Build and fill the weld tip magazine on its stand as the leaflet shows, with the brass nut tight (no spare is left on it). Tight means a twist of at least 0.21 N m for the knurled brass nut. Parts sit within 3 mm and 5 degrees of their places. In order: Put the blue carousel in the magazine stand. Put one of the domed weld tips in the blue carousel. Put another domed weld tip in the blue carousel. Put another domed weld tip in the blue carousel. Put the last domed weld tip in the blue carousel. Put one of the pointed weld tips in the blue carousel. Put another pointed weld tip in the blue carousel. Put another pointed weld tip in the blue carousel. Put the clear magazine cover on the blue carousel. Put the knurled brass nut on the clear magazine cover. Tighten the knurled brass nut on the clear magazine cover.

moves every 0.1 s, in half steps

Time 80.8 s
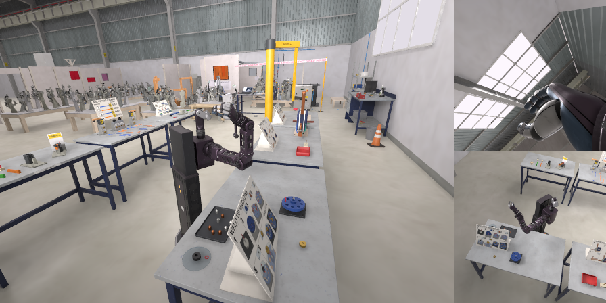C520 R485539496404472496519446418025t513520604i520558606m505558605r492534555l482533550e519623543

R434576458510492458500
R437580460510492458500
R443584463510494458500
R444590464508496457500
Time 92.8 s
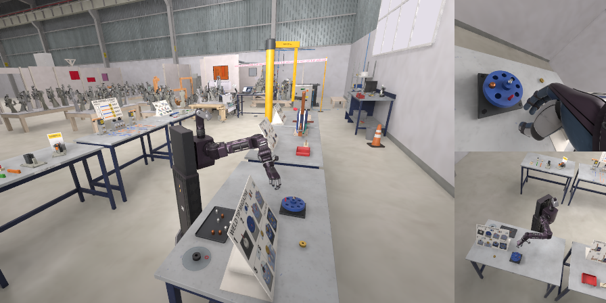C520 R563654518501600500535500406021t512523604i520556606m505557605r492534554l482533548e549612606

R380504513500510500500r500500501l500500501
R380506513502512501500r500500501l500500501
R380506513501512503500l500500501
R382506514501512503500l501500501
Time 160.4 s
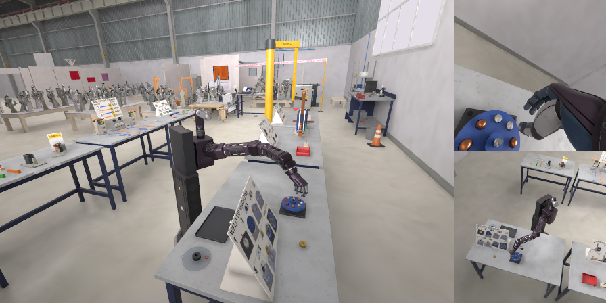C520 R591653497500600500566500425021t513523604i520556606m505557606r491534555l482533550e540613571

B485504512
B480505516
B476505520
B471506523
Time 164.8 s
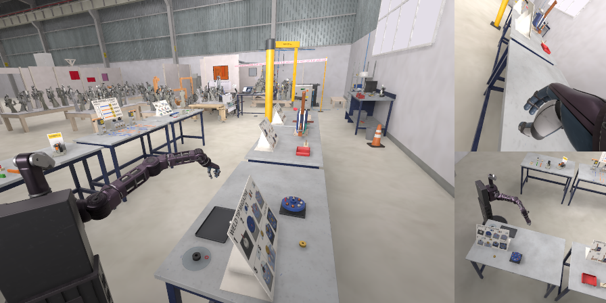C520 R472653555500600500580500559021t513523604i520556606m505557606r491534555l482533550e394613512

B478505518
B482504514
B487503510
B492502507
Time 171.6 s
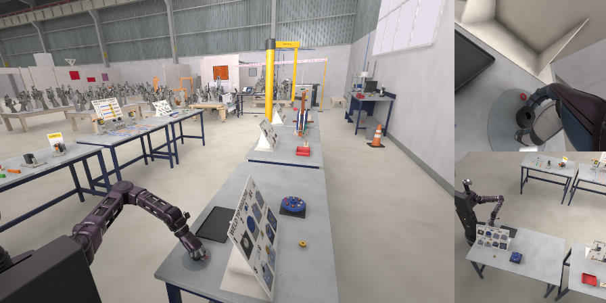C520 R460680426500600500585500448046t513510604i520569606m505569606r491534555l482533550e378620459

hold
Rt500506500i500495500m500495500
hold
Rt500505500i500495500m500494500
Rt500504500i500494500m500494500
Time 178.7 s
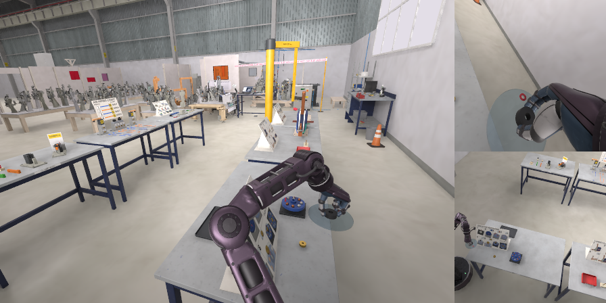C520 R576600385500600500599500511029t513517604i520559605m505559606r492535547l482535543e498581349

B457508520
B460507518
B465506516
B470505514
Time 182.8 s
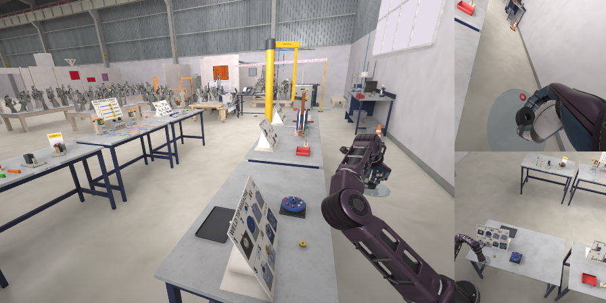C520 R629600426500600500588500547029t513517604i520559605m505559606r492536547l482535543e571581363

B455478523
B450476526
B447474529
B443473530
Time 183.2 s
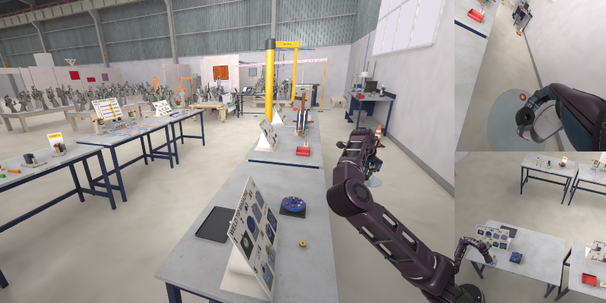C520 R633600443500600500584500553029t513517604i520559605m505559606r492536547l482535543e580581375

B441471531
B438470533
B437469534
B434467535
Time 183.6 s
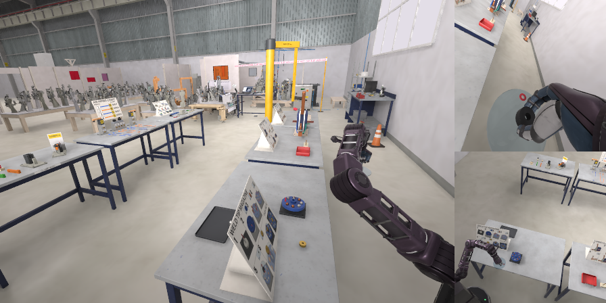C520 R636600465500600500579500561029t513517604i520559605m505559606r492536547l482535543e589581391

B433467536
B432467536
B432467536
B433467536
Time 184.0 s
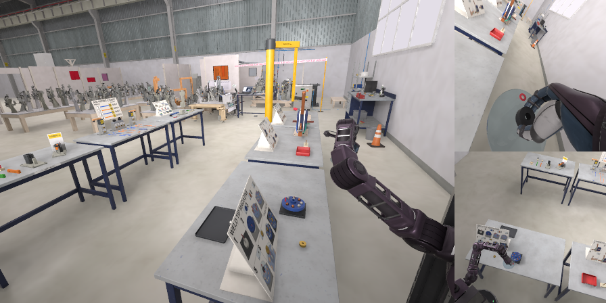C520 R637600488500600500572500569029t513517604i520559605m505559606r492536547l482535543e598581410

B434467535
B435468535
B437469534
B439470532
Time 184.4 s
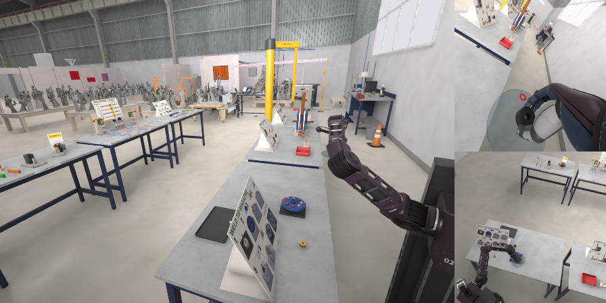C520 R635600510500600500564500576029t513517604i520559605m505559606r492536547l482535543e605581429

B441471531
B445474529
B447475528
B452477525
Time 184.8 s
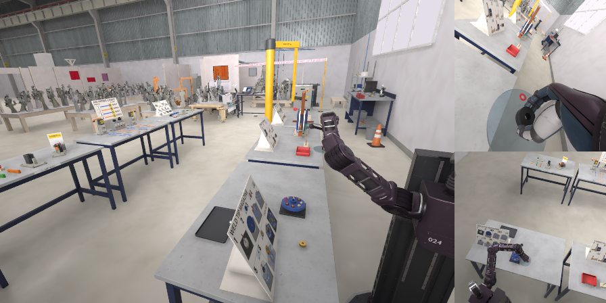C520 R632600529500600500558500582029t513517604i520559605m505559606r492536547l482535543e609581445

B456479523
B462482520
B466484518
B471486516
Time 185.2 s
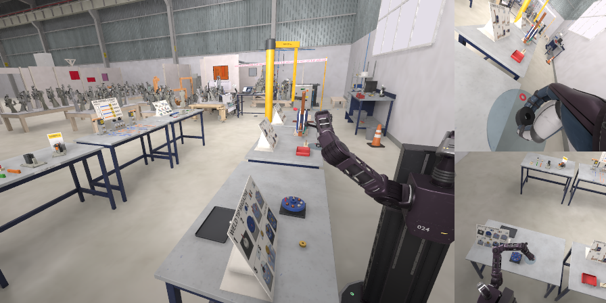C520 R628600542500600500553500585029t513517604i520559605m505559606r492536547l482535543e610581457

B477489513
B482492509
B488495506
B494497503
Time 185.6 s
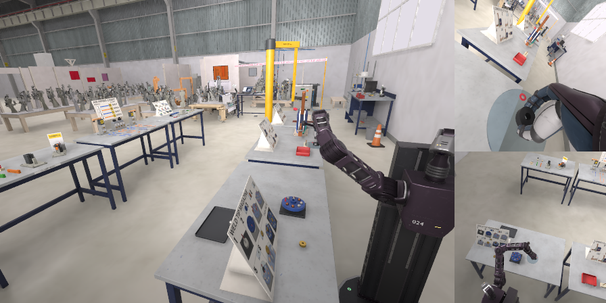C520 R627600547500600500551500586029t513517604i520559605m505559606r492536547l482535543e611581463

hold
hold
hold
hold
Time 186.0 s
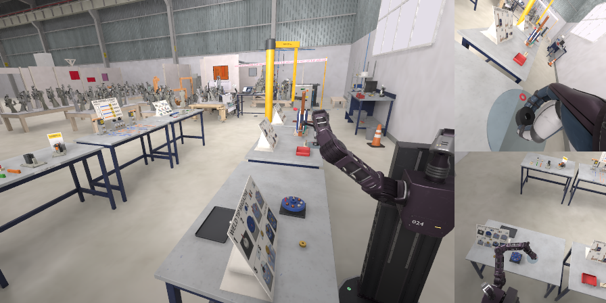C520 R627600547500600500551500586029t513517604i520559605m505559606r492536547l482535543e611581464

R499500497500498500500
R484504480500492500500
R465512460500484500500
R445522439500472500500
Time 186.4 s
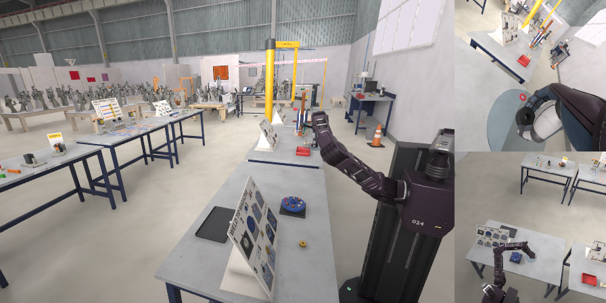C520 R622602542500600500544500590029t513517604i520559605m505559606r492536547l482535543e610582459

R433534428500460500500
R429548426500452500500e509510406
R431562427500446500500
R437572432499442502500i498492498m501491497
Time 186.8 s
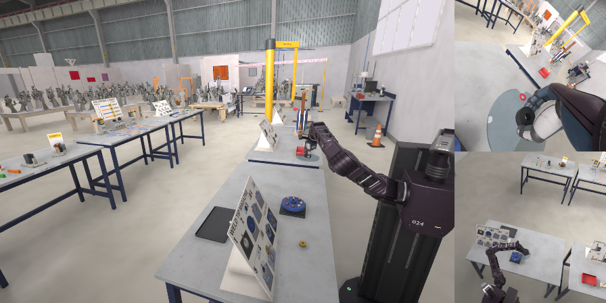C520 R608613527500600500511499599029t513517604i520559605m505559606r492536547l482535543e611585441

R443576438499442502500
R447584443499440502500
R450588447500440500500
R452592450500442500500e537466484
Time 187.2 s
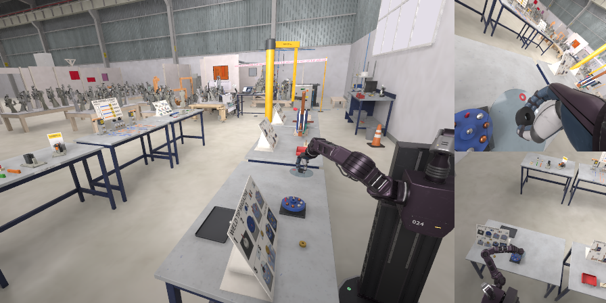C520 R597631516500600500469500595029t513517604i519559605m506559606r492536547l482535543e618584429

R453594453499446502500e534458505
R457598455499452502500e526460524
R464594459499458502500e512470536
R472584468500470500500e494488536
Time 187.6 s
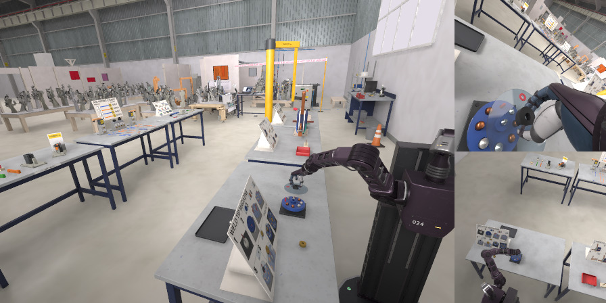C520 R589648508500600500443500582029t513517604i519559605m506559606r492536547l482535543e623577432

R483564481500484500500
R492538491
hold
hold
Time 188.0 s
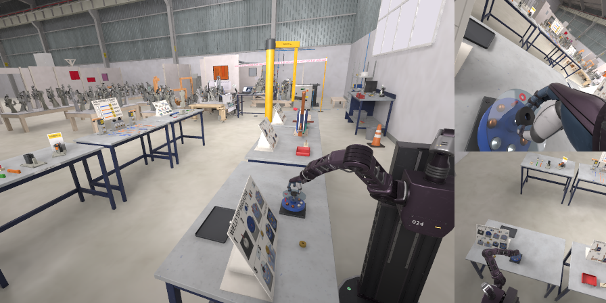C520 R586657505501600500437500578029t513517604i519559605m506559606r492536547l482535543e620578435

R503496499499500502500
hold
hold
R502504501500504500500
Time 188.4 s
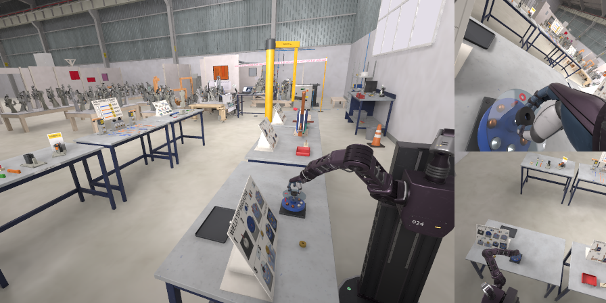C520 R586657505500600500437500578029t513517604i519559605m506559606r492536547l482535543e620578435

R500508500500508500500
R500512500500508500500
R500514500
R502518501
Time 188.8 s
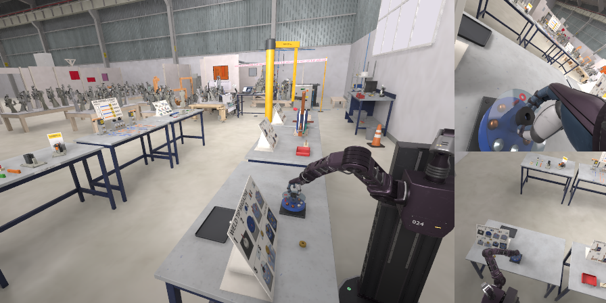C520 R586660506500600500440500580029t513517604i519559605m506559606r492536547l482535543e618580435

R503518499
R503518499
R503516499
R503514499
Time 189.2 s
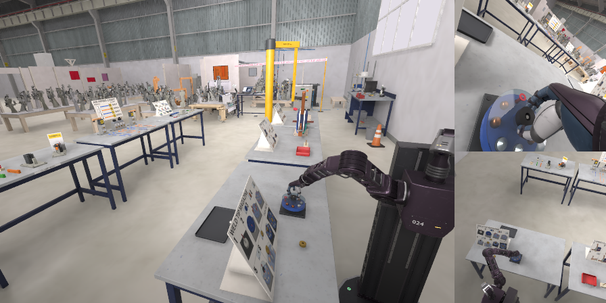C520 R586664506500600500440500580029t513517604i519559605m506559606r492536547l482535543e616583434

R503512499
hold
hold
R501498498
hold
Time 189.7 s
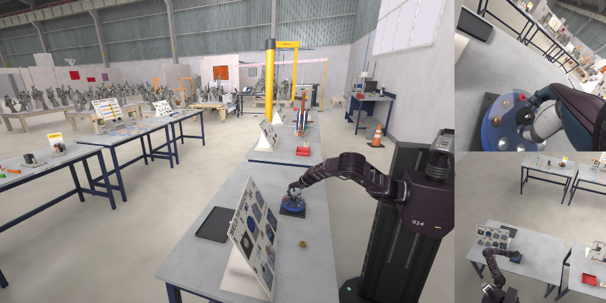C520 R586665506500600500440500580029t513517604i519559605m506559606r492536547l482535543e614585434

hold
Rt501508498i500496499m499495498
Rt501500500i500500501m500499500
Rt500498500i500502500m500502500
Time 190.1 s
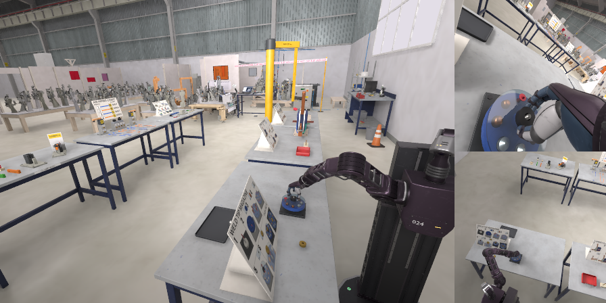C520 R586665506500600500440500580031t513516604i520559606m506559606r492536547l482535543e614585434

Rt500497500i500504500m501505500
Rt500495500i500507499m500509499r500500501l500500501
R503500499m500506500r500499504l500499503
Rt500499500m499503500r500499503
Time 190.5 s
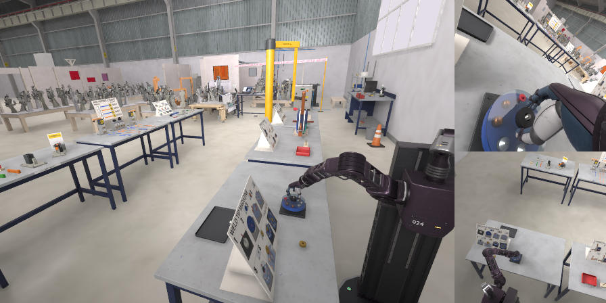C520 R586665506500600500440500580041t513512604i520565605m506566605r492536548l482535544e614585434

Ri500501500m499500500r500498505l500499504
R501486498
R502462497r500499504l501499503e527460509
R500446479500496500500e548446497
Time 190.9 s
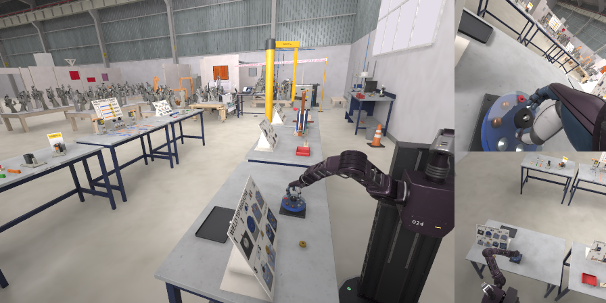C520 R586663506500600500440500580043t513512604i520567605m505567605r492534554l482533548e617582434

R497444448500490500500l500500501e561452473
R492460417502482501500l500500501e563472448
R488482395500474500500
R488502387500470500500
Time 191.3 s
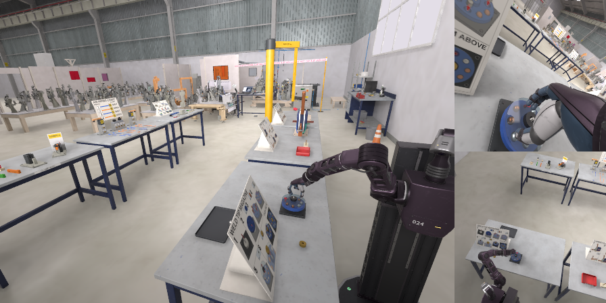C520 R584654491500600500432500573042t513512604i520567605m505567605r492534555l482533550e629575426

R487512385500466500500
R489514386500464500500
R488518387498464499500e542510455
R488520387498464499500e539496476
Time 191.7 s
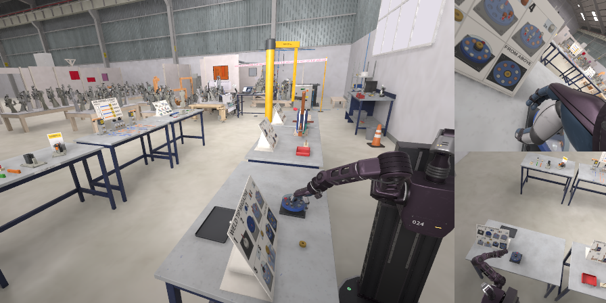C520 R582657468500600501416500554042t513512604i520567605m505567605r492534555l482533550e639578413

R488522387497464501500e535482495
R488528390497468501500e525486500
R490536396499472502500e512498495
R492544417500478500500e498518483
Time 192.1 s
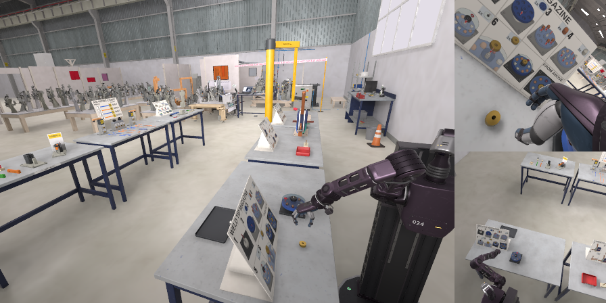C520 R580662448500600500407500536042t513512604i520567605m505567605r492534555l482533550e644576412

R496552450e483538472
R498544478498496499500e480540475
R500524496e487522486
Re495506497
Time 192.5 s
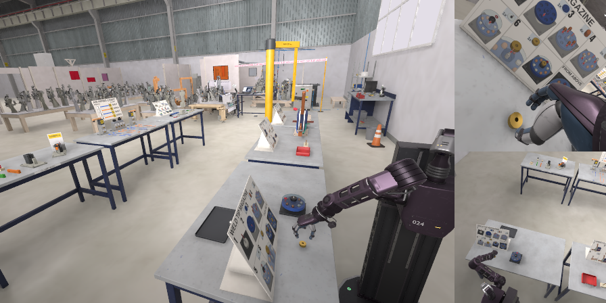C520 R578671439500600500404500529042t513512604i520567605m505567605r492534555l482533550e642582407

hold
hold
hold
hold
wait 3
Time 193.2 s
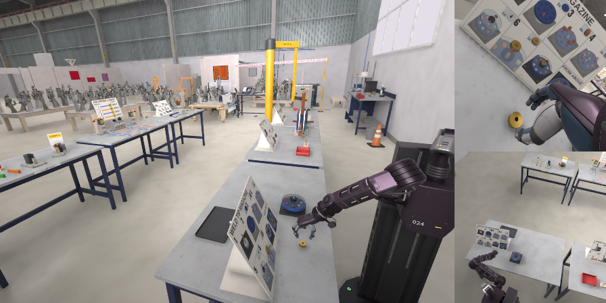C520 R578671439500600500404500529042t513512604i520567605m505567605r492534555l482533550e642582407

R502510501500486500500e491516492
R500520500500472500500e479528488
R498526499499464502500e472530493
R498526499499466502500e468524500
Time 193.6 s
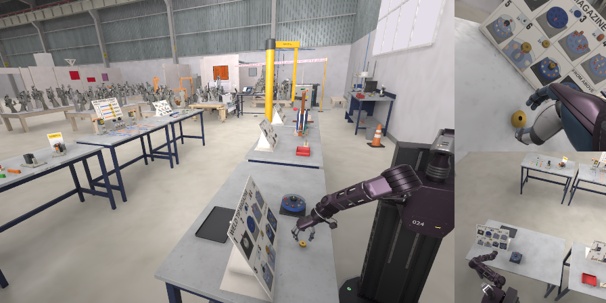C520 R578675439500600500401500511042t513512604i520567605m505567605r492534555l482533550e639586406

R500532500500476500500e470530497
R502534501e475534491
R503524499e487526490
R503508499499500502500e496512495
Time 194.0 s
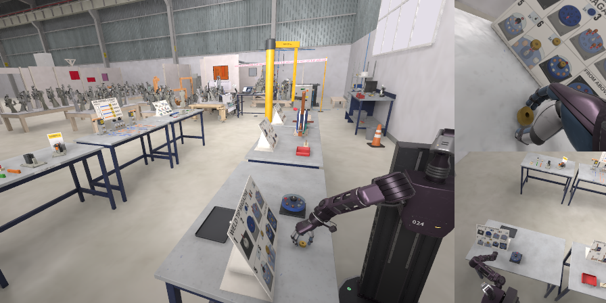C520 R578681439501600500400501504042t513512604i520567605m505567605r492534555l482533550e634592404

Re498502499
hold
hold
Rt500505500i500495500m500495500
hold
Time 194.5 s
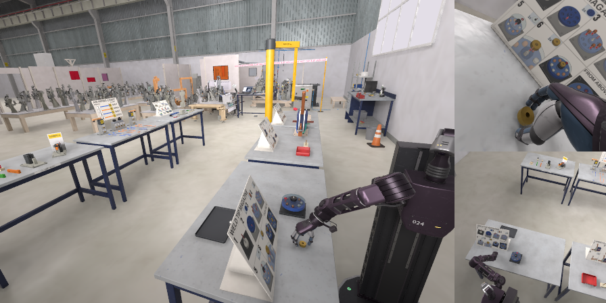C520 R578681439500600500400500503040t513513604i520566605m505566605r492534555l482533550e634593404

Rt500505500i500495500m500495500
Rt500504500i500495500m500495500
Rt499504500i500495500m500495500
Rt499504500i500495500m500495500
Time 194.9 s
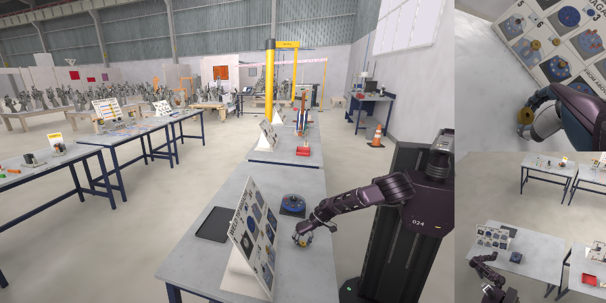C520 R578681439500600500400500503028t513518604i520559605m505559605r492534555l482533550e634593404

Rt500504500i500495500m500495500
Rt500499500i500501500m500494500
Rt500503499i500498499m500498499
Rt501510498i499495499m500497498r500500499l500500499
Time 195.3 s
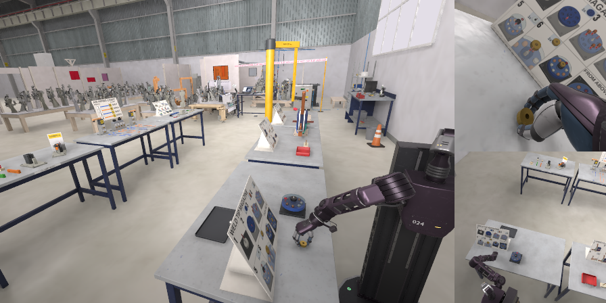C520 R578681439500600500400500503025t512518605i520557605m505555606r492534555l482533550e634592404

Rt501513497i499494499m500497498r500500497l501500498
Rt501510498i500496499
R502486501t501511498i500495499r500500497l501500498
R502460501m500495498l500500498
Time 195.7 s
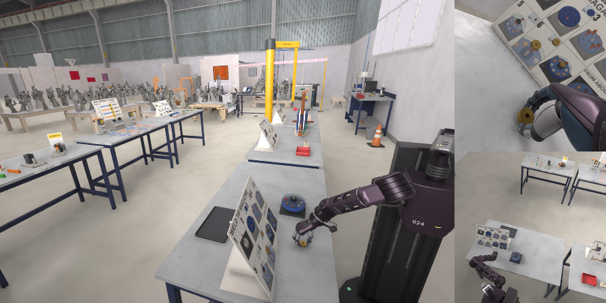C520 R578680439500600500400500503023t513520604i520557605m505556605r492533552l483533548e634592404

R502432508500502500500r500500498l500500498
R505410524500508500500i499494498r500500498l500500498e535406561
R510412552500516500500t501512497i499493498m500494498r500500498e531406575
R515432584500522500500t501514496r500500498l500500498e514428577
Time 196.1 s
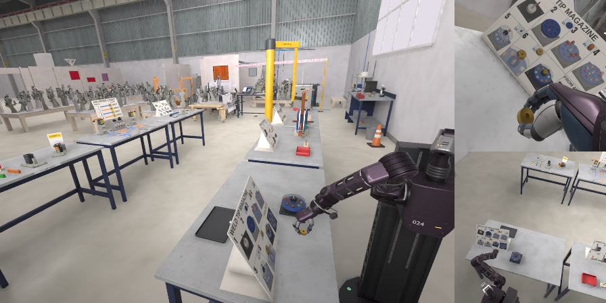C520 R578667442500600500400500507023t513520604i520557605m505556605r492533550l482533546e640576415

R516454606500524500500t501515496m499493497e496450569
R517468613500526500500i498493498r499501499l500501499e486466566
R518474615502528501500l500501499e483472564
R519478616503530499500e482476565
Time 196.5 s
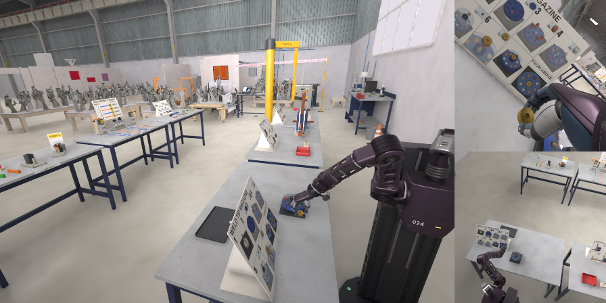C520 R581657466500600499404500526022t513521604i520557605m505555605r492534548l482534544e638567429

R519480616501530498500r500501499l500501499e481480567
R519484616500530500500e479486571
R519488616502526501500
R517492613502522501500e464506556
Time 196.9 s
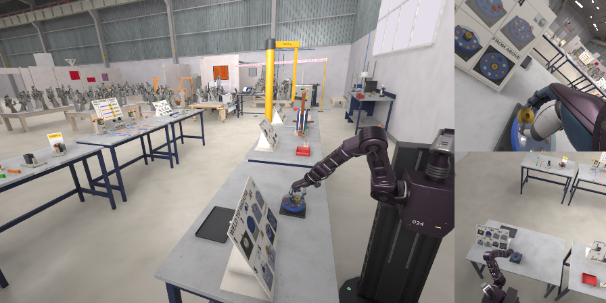C520 R585654490500600499411500545022t513521604i520557605m504555605r492535548l482535543e634564443

R514502597502518501500e457518544
R510518572
R506522542503506499500
R504512518
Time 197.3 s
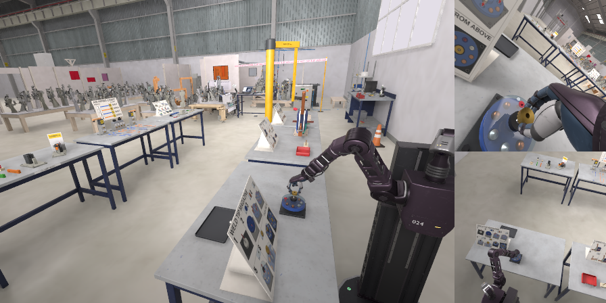C520 R587657506500600500415500553022t513521604i520557605m504555605r492535548l482535543e626567451

hold
hold
hold
R501498498t500514496m501494498r500501499
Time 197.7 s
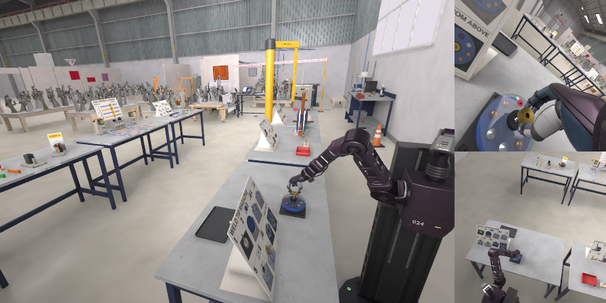C520 R587657506500600500415500553022t513521604i520557605m504555605r492535548l482535543e625568451

hold
R501502498
R499508497
R497512496
